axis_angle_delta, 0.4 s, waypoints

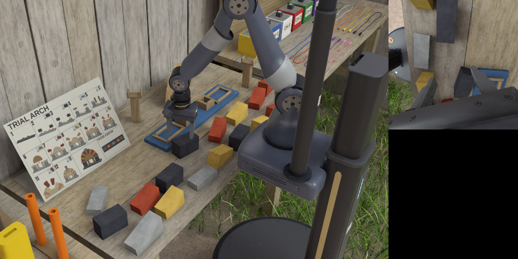R 387 178 166, 0 0 -100, 93 37 0, 70. Base. Camera -467 1276 1197, 47 -65 -59, -81 -59 1

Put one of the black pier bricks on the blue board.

position: -2.5 10.9 -7.3; rotation: 0.01 0.00 -1.00 20.5; gripper: 7.0
base: 0.0 0.0 0.0
